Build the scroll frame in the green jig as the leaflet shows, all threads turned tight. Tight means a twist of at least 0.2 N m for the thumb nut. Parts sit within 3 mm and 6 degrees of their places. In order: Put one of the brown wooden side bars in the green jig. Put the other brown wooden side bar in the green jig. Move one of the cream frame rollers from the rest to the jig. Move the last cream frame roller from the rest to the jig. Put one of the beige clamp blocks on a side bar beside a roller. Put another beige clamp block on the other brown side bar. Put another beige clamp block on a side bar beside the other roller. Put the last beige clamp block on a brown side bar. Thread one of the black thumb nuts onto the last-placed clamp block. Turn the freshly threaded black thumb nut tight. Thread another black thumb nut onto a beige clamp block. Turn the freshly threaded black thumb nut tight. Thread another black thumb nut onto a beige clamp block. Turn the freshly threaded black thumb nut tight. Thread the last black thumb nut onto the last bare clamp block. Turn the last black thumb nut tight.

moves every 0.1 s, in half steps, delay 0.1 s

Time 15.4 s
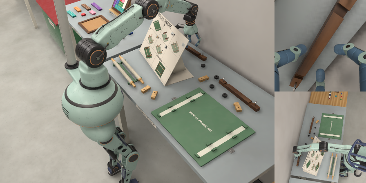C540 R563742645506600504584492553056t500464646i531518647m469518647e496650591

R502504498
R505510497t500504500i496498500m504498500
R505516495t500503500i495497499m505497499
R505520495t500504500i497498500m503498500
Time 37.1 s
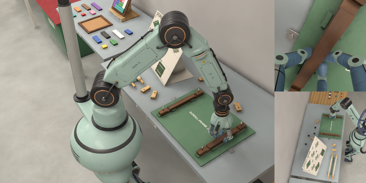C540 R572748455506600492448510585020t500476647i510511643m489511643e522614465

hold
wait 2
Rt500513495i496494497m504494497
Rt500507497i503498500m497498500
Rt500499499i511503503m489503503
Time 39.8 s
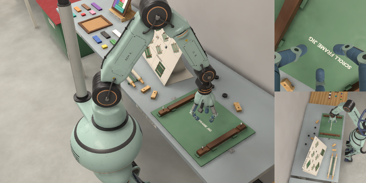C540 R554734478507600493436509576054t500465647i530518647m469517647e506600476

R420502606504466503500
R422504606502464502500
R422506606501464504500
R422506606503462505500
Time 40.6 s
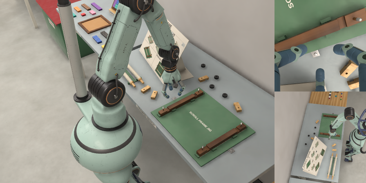C540 R520735523505600498405506531054t500465647i530518647m469517647e490596496

R420498606501460504500
R422496606501460504500
R422494606501462504500
R422494608501462504500
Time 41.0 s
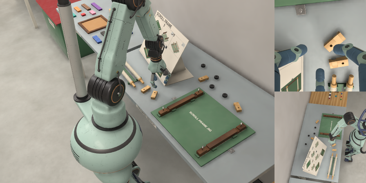C540 R503734545504600499400504503054t500465647i530518647m469517647e482597506

R420494608501462504500
R423496604501464504500
R423500604501466504500
R422502606502468502500
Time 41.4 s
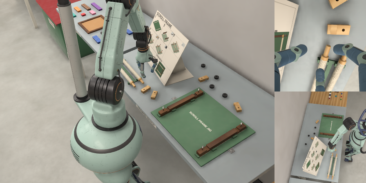C540 R486733567502600499403502475054t500465647i530518647m469517647e474600517

R422506606502472502500
R423510602502474502500
R431518589502480502500
R444526577500488502500
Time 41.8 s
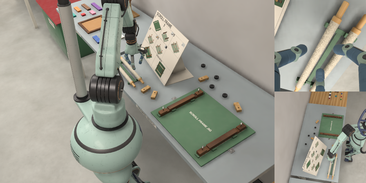C540 R469734589501600500410501456054t500465647i530518647m469517647e466608529

R462534554500494502500
R478536531
R490524512
hold
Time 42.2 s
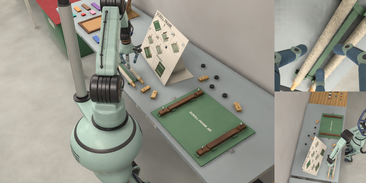C540 R462741599500600499412500452054t500465647i530518647m469517647e462617539

hold
R502500500
hold
hold
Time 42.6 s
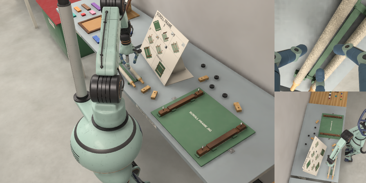C540 R462742599500600500412500452054t500465647i530518647m469517647e462618539

hold
R500500502
hold
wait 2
R499514496t500502499i497498499m503499499
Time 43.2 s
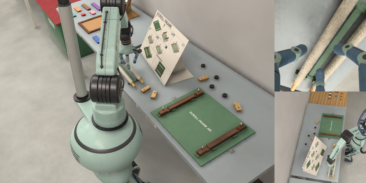C540 R462742600500600500412500452054t500465647i530518647m469517647e462618539

R497528491502500500500t500507498i492495497m508496497
R499532492t500502499i497498499m503499499
R501530496t500506499i492496498m508496498
R500526498t500500501i499500501m500500501
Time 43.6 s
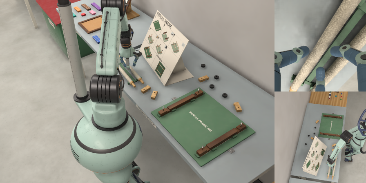C540 R462747598500600500412500452044t500469645i525514645m474515645e462619541

R500518500t500505499i493496498m506496498
Rt500498502i504502502m497501502
Rt500498501
Rt500503501i498499502m501499502
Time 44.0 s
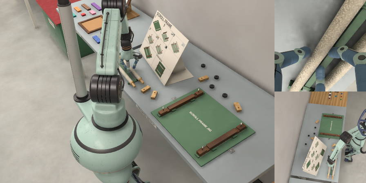C540 R462750598500600501412500452039t500471646i523513645m476514645e462622542

R498502500t500512500i491495501m509495501
Ri489494500m510494500
R500500500t500512500i490494500m511494500
Rt500503498i496496497m504497497
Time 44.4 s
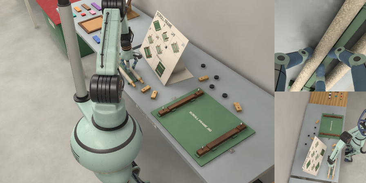C540 R462750598500600501412500452027t500477648i518512648m482511648e462622543

Rt500508494i492492493m508493493
Rt500512492i488489490m511490491
Rt500512494i488491492m511492493
Rt500515494i489491493m510492494
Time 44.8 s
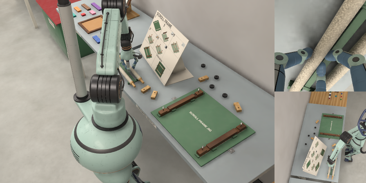C540 R462750598500600501412500452019t500477646i512509644m488509643e462622542

Ri491492495
Rm506492496
R500496500
R500478500
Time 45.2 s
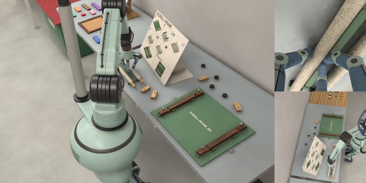C540 R462750598500600501412500452015t500477646i507509642m491509642e462622542

R501454496
R505428483500504500500
R509414463500512500500
R514414431500534500500i496491496
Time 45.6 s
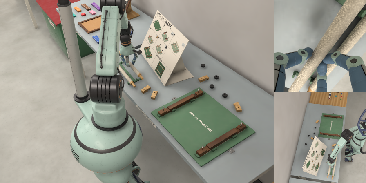C540 R462739596500600501411500455015t500477646i507509642m491509642e462616538

R519422404500556500500
R524440386498572500500
R531456380498582502500
R539472381498584502500
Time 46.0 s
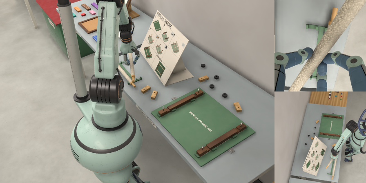C540 R467724575500600501400500497015t500477646i507509642m492509642e463599519

R546482388498586500500
R557490396498586500500
R566498404498586500500
R573504411498588500500
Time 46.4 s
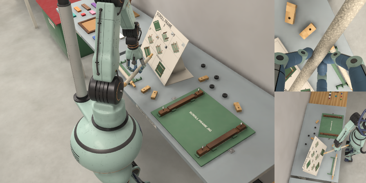C540 R478721551500600501418499557015t500477646i507509642m492509642e466590501

R577506420498586500500
R584510426498588500500
R589512432498586498500
R596516438498588498500
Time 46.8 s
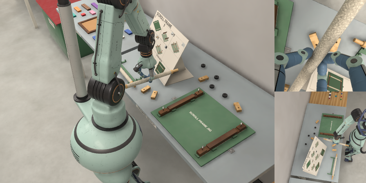C540 R494722534500600501469499595015t500477646i507509642m492509642e471588492

R602518443498588500500
R607520448498586500500
R615522449498586498500
R621522450498584498500i497490497
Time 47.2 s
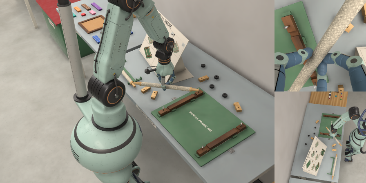C540 R516726523500600500532500595015t500477646i507509642m492509642e480590491

R625522449498582498500
R627522445498576498500i495492496
R628522443498564498500
R625524445498538498500
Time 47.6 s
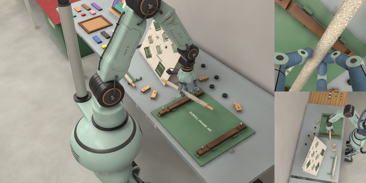C540 R542730512500600499579501562015t500477647i507509643m492509642e496597490

R623526447
R610530450
R595534458500500498500
R568540469
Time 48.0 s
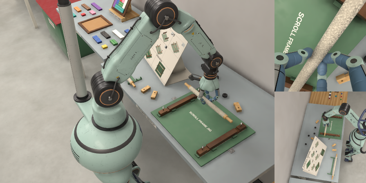C540 R567736501500600499585501552015t500477647i507509642m492509642e511606487

R542538483
R520526491
hold
hold
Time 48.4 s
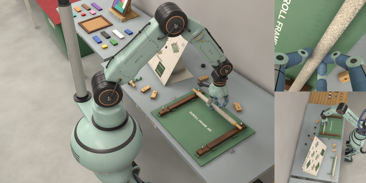C540 R575742498500600499585500552015t500477647i507509642m492509642e520614485

hold
R500502500498500498500
R500506500494498497500
R500510500494498497500
